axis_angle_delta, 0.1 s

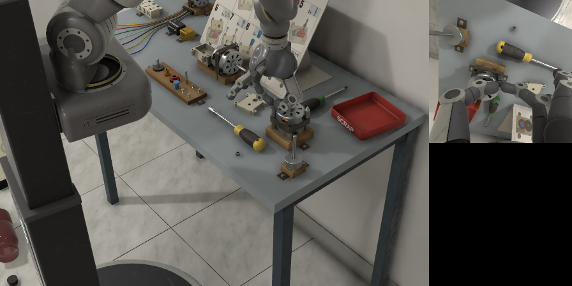R 504 -9 102, 0 0 -100, -43 90 0, 2, tips 0 -15 158, 30 111 168, 0 11 160, -30 110 168. Camera -217 -1133 1046, 34 70 -62, 88 -47 -4

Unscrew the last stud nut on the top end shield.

position: 0.0 0.1 -0.1; rotation: 0.00 0.00 -1.00 1.7; gripper: 0.0; thumb: 0.0 0.2 -0.1; index: 0.0 0.2 -0.2; middle: 0.0 -0.3 -0.1; ring: 0.0 0.0 -0.1
